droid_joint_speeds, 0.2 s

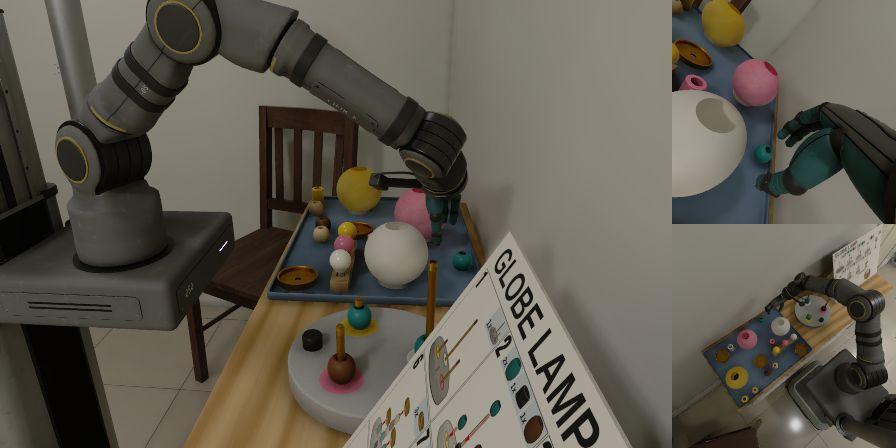R joints 22 42 19 85 45 55 -107, 554 71 110, 6 19 -98, 31 93 20, 47, tips 12 10 104, 18 69 105, 3 69 105. Torso joints 505. Base. Camera 479 -659 410, -12 92 -38, 99 12 -3

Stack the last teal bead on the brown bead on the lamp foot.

[-0.34, 0.63, 0.01, -0.83, -0.18, 0.19, 0.12, 0.42, 0.000, 0.000, 0.000, 0.000, 0.000, 0.000, 0.000, 0.000, 0.000, 0.000, 0.000, 0.000, 0.00]
